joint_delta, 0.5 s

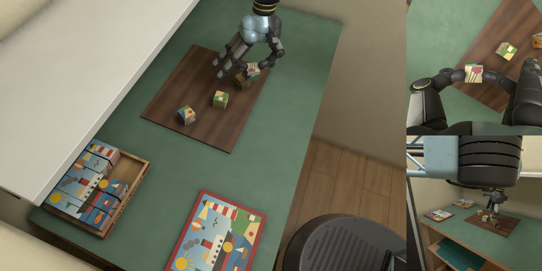R joints 62 90 82 95 -81 81 -12, 715 -165 111, -8 16 -98, 72 69 5, 32, tips 0 -29 158, 30 112 168, 0 26 160, -30 113 167. Torso joints 614. Camera 482 459 738, 29 -45 -84, -83 -56 1

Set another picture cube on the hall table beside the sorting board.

R465492488527489567098485t500501499i500505496m500498498r500504496 T501
